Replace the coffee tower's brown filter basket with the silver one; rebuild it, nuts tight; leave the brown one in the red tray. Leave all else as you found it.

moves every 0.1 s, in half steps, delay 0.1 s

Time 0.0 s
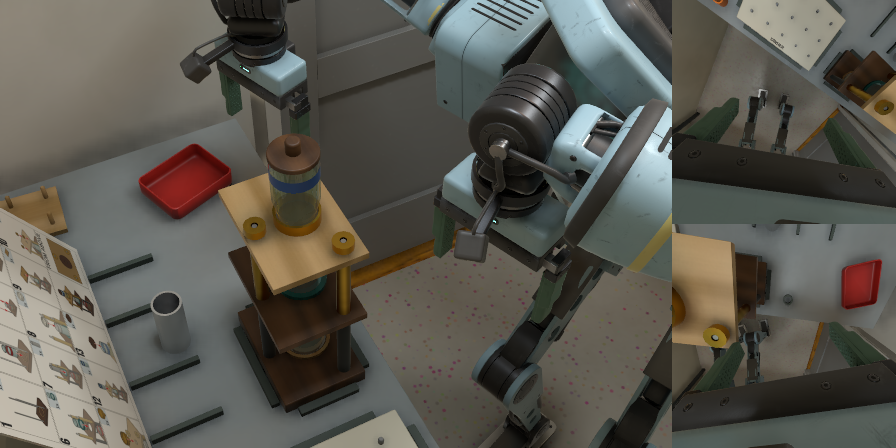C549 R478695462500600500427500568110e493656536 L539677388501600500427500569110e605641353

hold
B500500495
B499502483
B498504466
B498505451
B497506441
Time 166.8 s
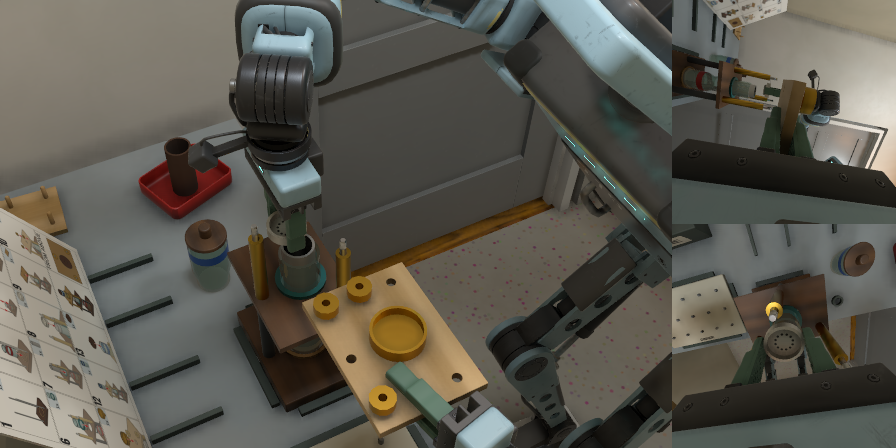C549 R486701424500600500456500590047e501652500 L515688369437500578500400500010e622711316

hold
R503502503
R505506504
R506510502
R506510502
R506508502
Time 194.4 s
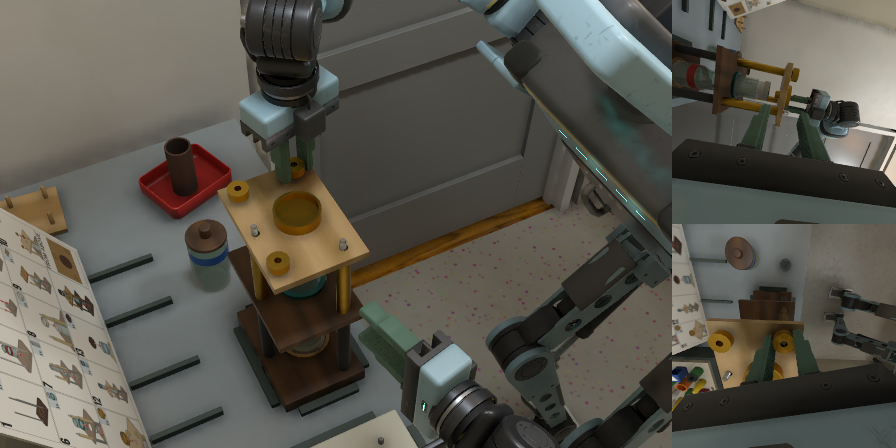C549 R488696444500600501574499568024e508641519 L509697391437500578500400501036e612716319

R501498498497400501508
R500500500500382500500
R497502501500380500500
R498500499500382500500e487524502
R500500500500382500500
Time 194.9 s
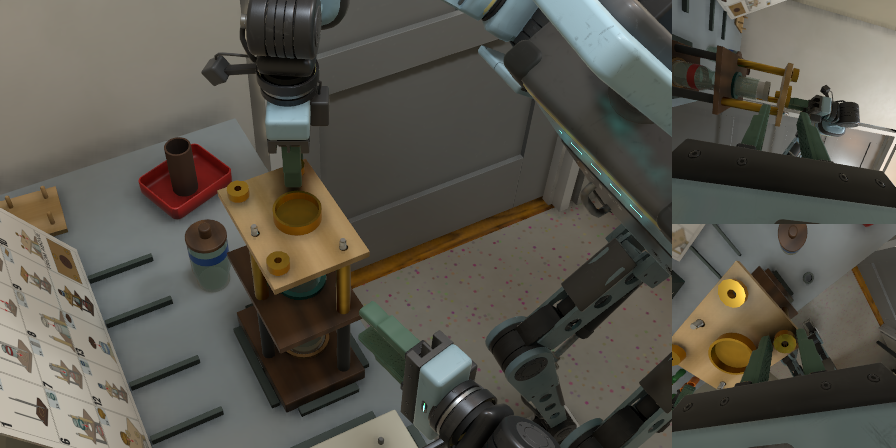C549 R488695444500600500478500598032e503649519 L509697391437500578500400501036e612716319

R502500501500382500500e490518499
R500502500500384500500
R500500500499384502500e490520499
R499500502499382502500
R500500500502382501500e492518497
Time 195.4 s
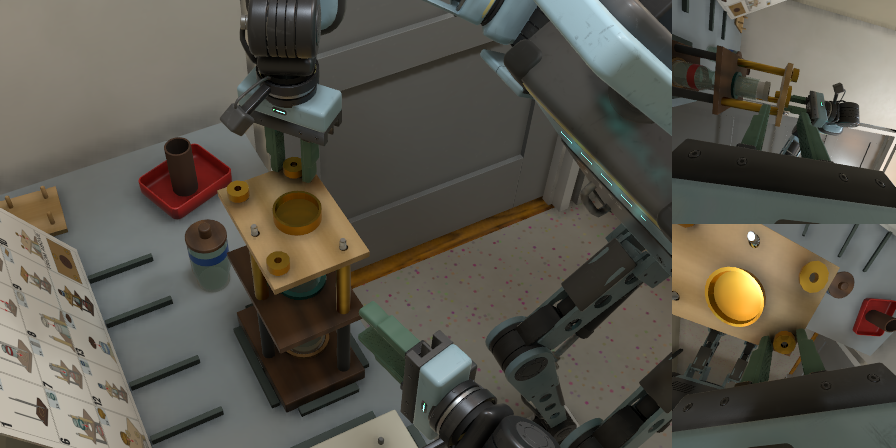C549 R488695444500600499402500522032e500655519 L509697391437500578500400501036e612716319

R500502500502384501500
R500500500500382500500e492516497
R500500500500382500500
R500500500500382500500e494514494
R500502500500382500500
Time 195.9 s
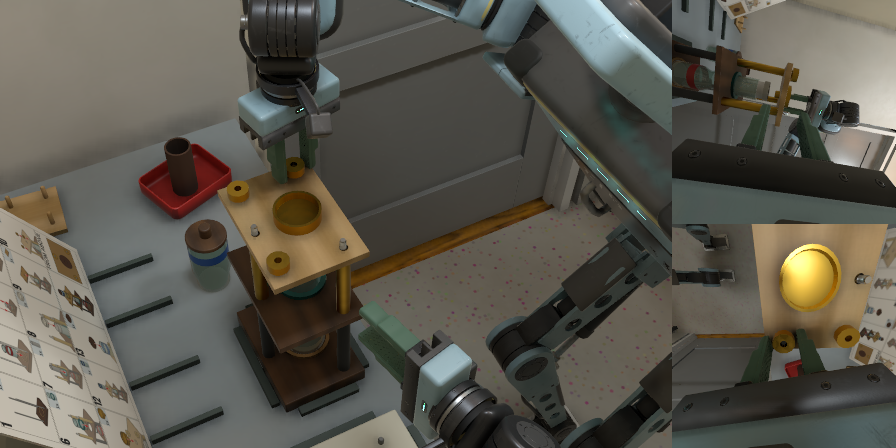C549 R488696444501600500438500422032e498660518 L509697391437500578500400501036e612716319

R500500500499382502500e495512496
R500500500500384500500
R500500500500384500500
R500502500500390500487e495514496
R500500500500432500500
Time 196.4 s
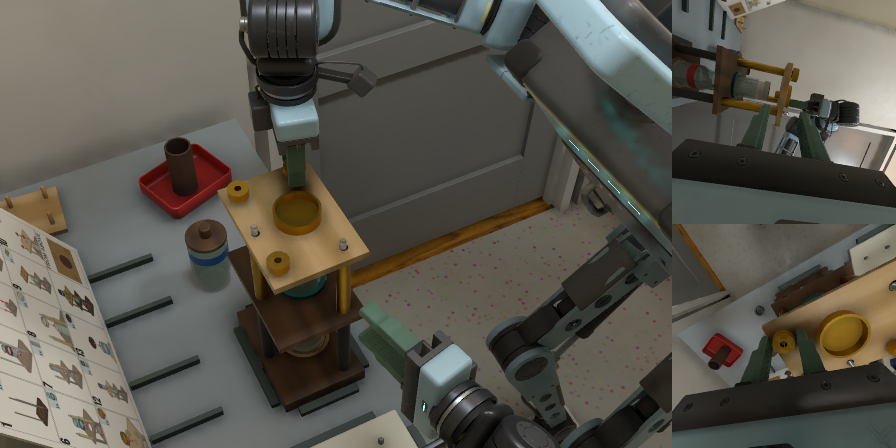C549 R488696444501600500532500405032e497664517 L509697391437500578500400501036e612715319

R500498500499476502500
hold
R500498500500510500500
R500498500500552500500e511470506
R500498500500594500490
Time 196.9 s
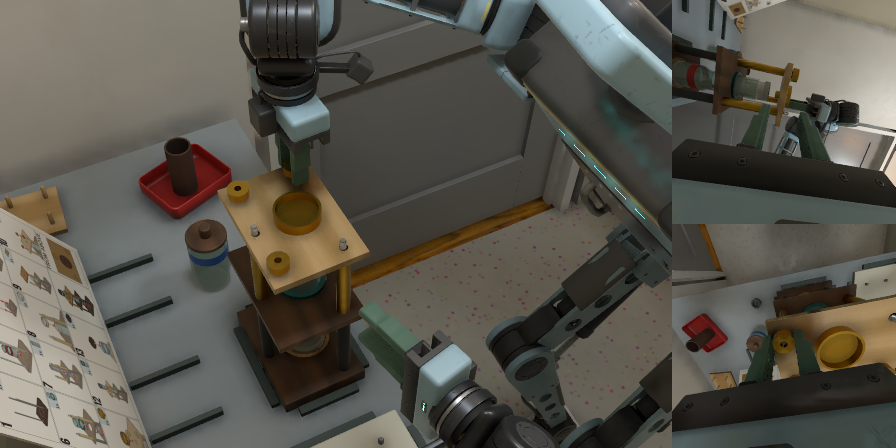C549 R488696444500600500536500407026e498662518 L509697391437500578500400501036e612716319

R500498500500614500500e509478505
R501498498500618500500
R501498498500618500500e509478503
R501498498500616500500
R501498498500610500500
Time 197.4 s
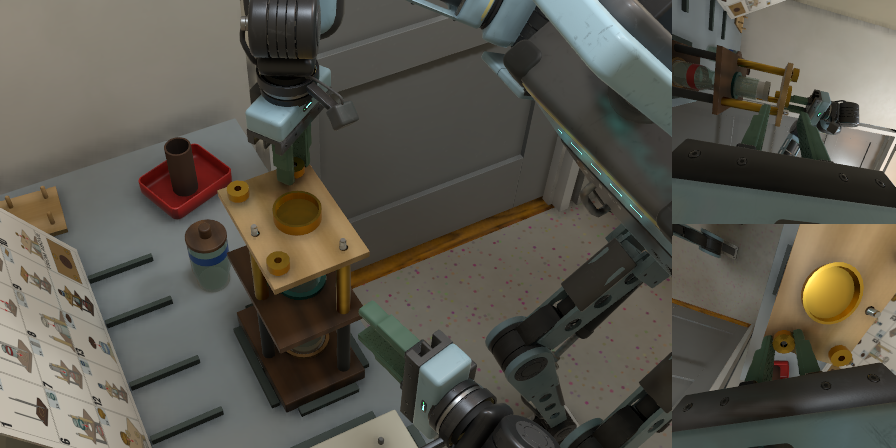C549 R488696444500600500432500426026e500656519 L509697391437500578500400501036e612716319

R501498498500604500500
R501498498498608499500
R501498498498614499500e508482503
R501498498500616500500
R501498498500616500500e510480501
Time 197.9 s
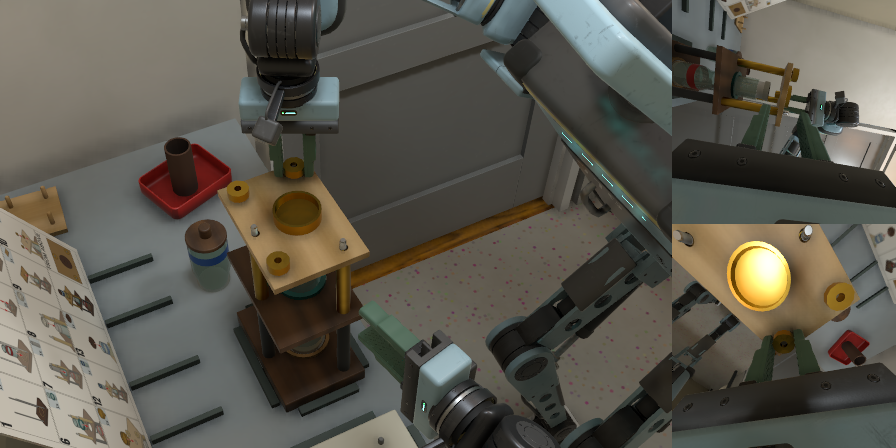C549 R488696444500600500401500511026e501654519 L509697391437500578501400501036e612715319

R501498498498618499500
R499498497498618499500e513476500
R499498497498618499500
R501498498498618499500e513476500
R501498498498618499500
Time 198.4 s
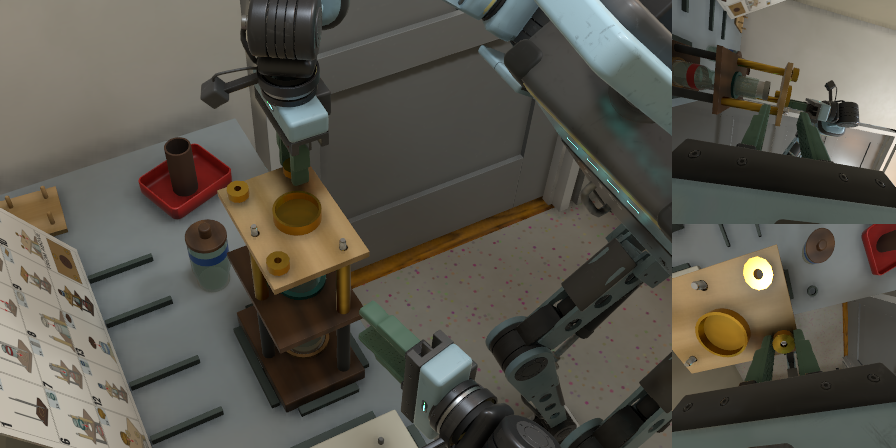C549 R488696444500600501478500598026e505647519 L509697391437500578500400501036e612715319

R499498497498618499500e515474499
R499498497498616499500
R499498497498616499500e518474498
R501498498498582499500
R501498498500534500500
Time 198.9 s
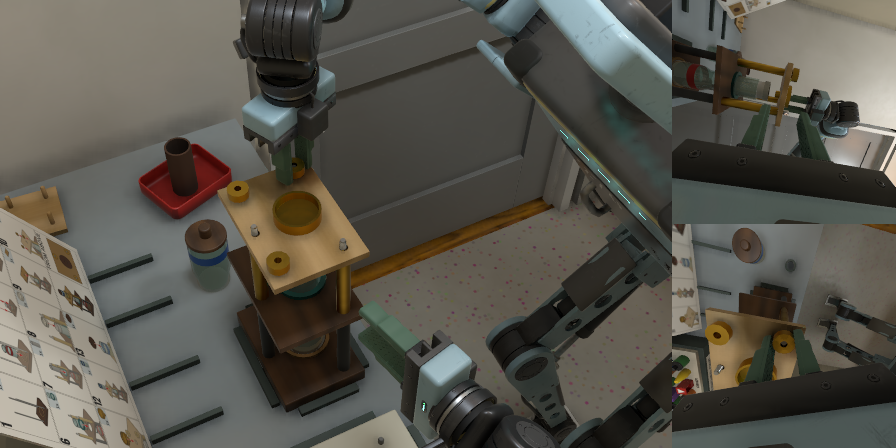C549 R488696444500600500568499573026e508641519 L509697391437500578500400501036e612716319

hold
hold
R501498498500450500510
R501498498499400502506
R500500500499382502500
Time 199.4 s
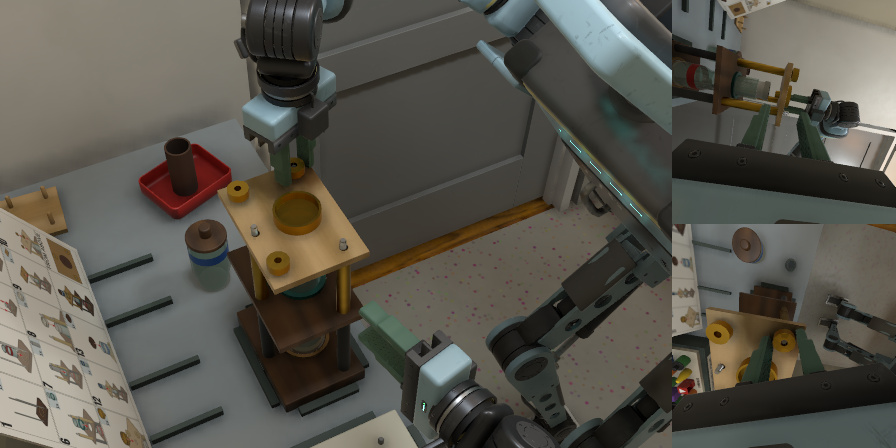C549 R488696443500600500544500590032e507643519 L509697391437500578500400501036e612715319

R499502502500382500500
R497502501500382500500e487524502
R497500501502382501500
R502500501502382501500e488522498
R500502500500382500500
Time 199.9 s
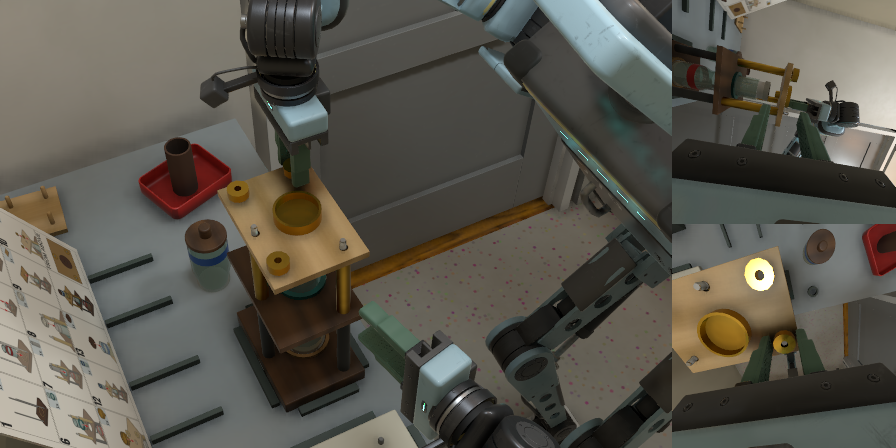C549 R488696444500600500437500578032e503650519 L509697391437500578500400501036e612716319

R500500500500384500500e490520499
R500500500500384500500
R500500500500382500500e492516497
R499502502502382501500
R500500500499382502500e492516497
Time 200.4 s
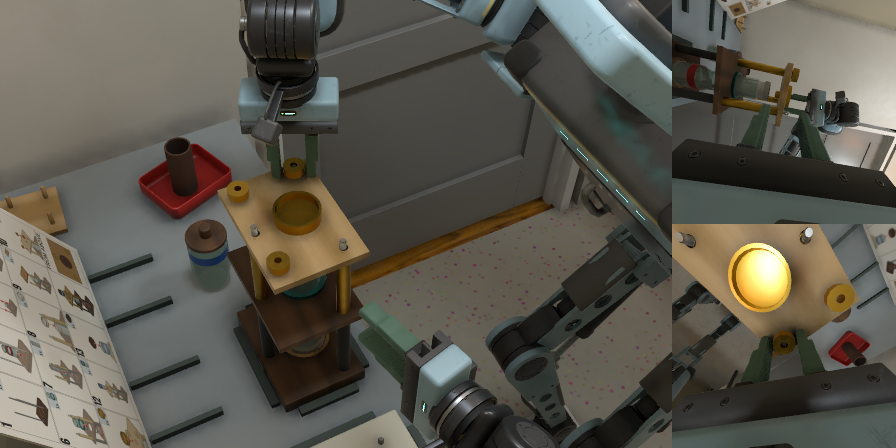C549 R488696444500600500403500478032e500656519 L509697391437500578500400501036e612716319

R500500500500382500500
R500500500500384500500e493516496
R500500500500384500500
R500500500499382502500e493516496
R500500500499382502500
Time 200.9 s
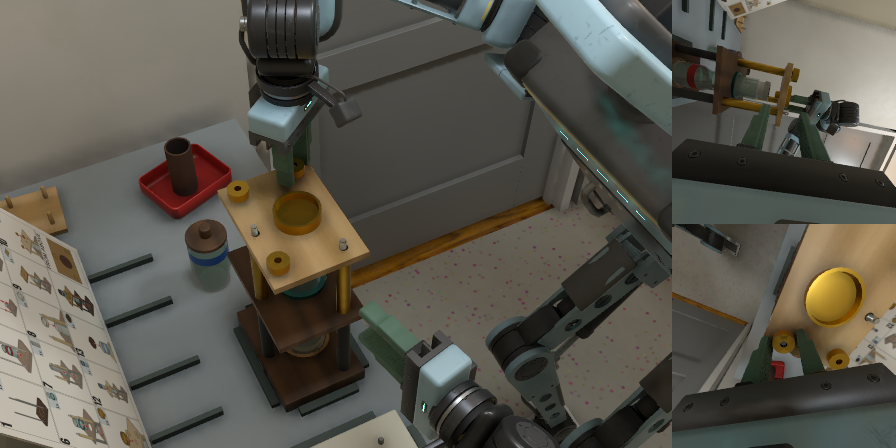C549 R488696444500600500467500406032e498660518 L509697391437500578500400501036e612716319

R500500500500382500500e495514496
R500502500500392500487
R500500500500432500500
R500500500500476500500
hold
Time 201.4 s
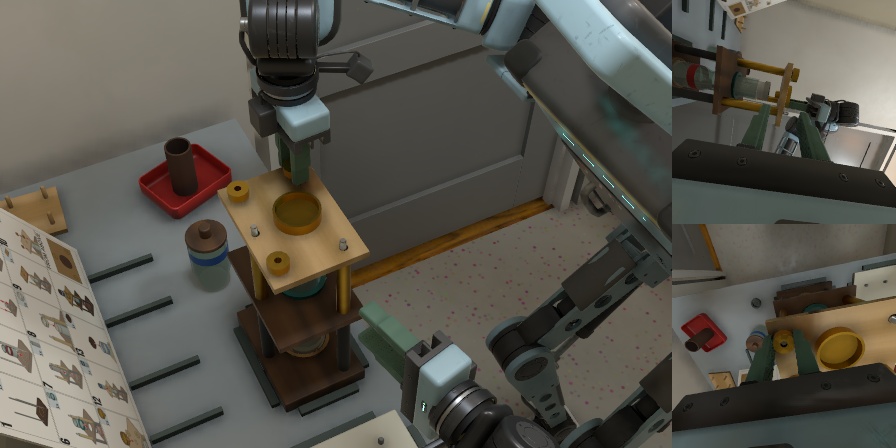C549 R488696444500600500551500414024e497664517 L509697391437500578500400501036e612716319

R500500500500508500492e504488501
R500500500500550500500e512468508
R500500500500596500500
R500500500500614500500e509474503
R501500498500616500500
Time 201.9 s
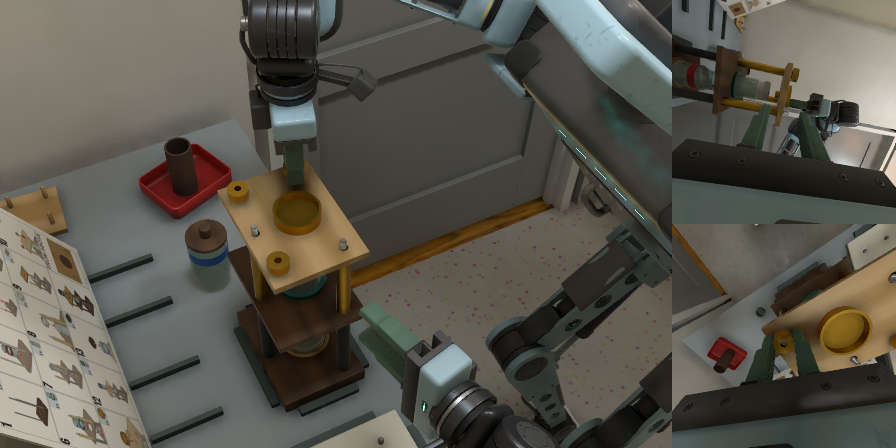C549 R488696444500600500504500400024e498660518 L509697391437500578500400501036e612716319

R501500498500612500500
R501500498500606500500
R501500498500608500500
R501500498500612500500
R501500498500616500500e509480503
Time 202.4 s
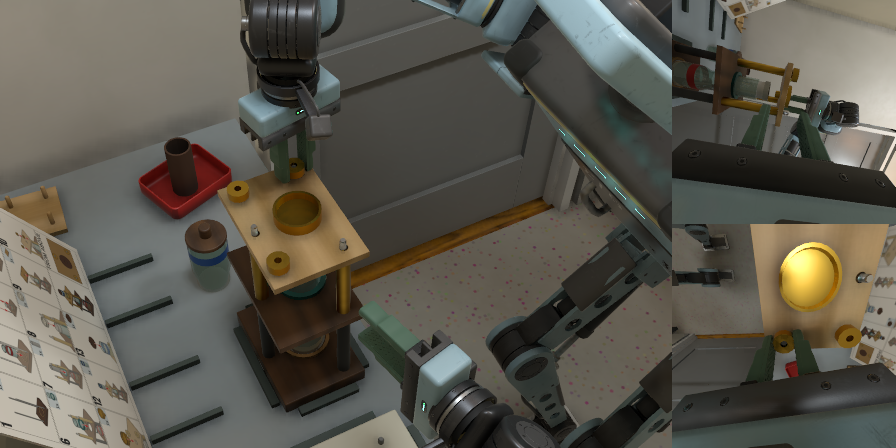C549 R488696444500600500410500457024e500655519 L509697391437500578500400501036e612715319

R501500498498618499500
R501500498498618499500e512476502
R501500498498616499500
R501500498498616499500
R501500498498618499500e512478502
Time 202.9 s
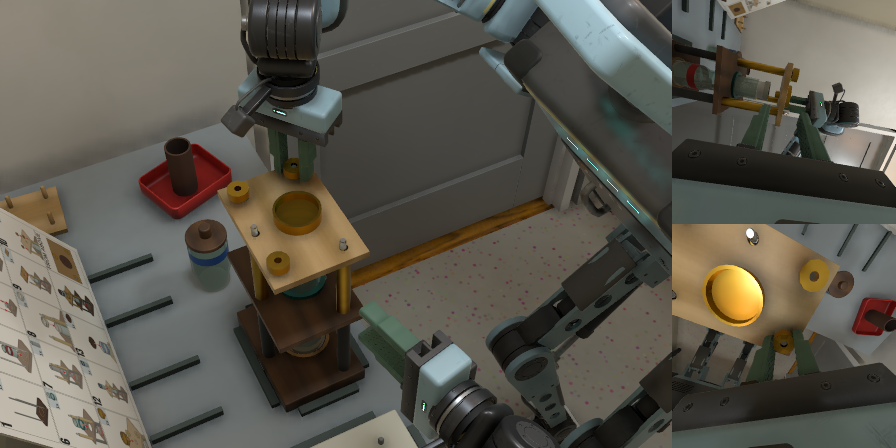C549 R488696444500600501422500562024e503650519 L509697391437500578500400501036e612716319

R501500498498618499500
R501500498498618499500e515476501
R501500498498618499500
R501500498498618499500e515476499
R501500498498616499500
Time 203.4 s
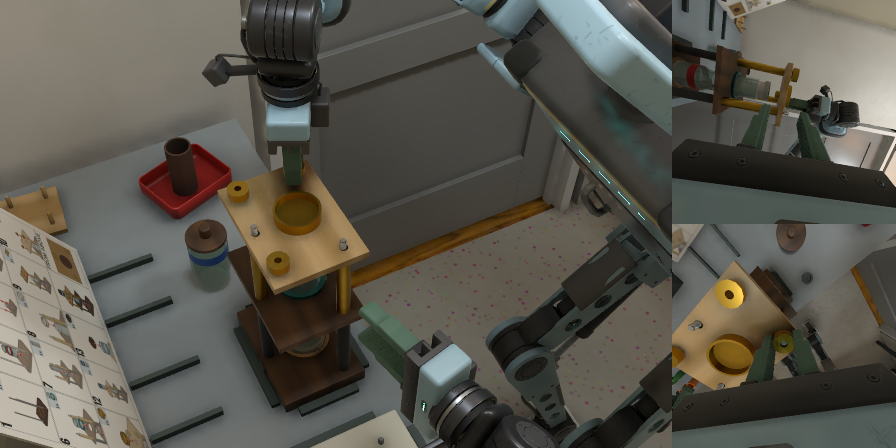C549 R488696444500600501512499599024e506644519 L509697391437500578500400501036e612716319

R501500498498616499500e518474498
R501500498498582499500
R501498498498534499500
hold
hold
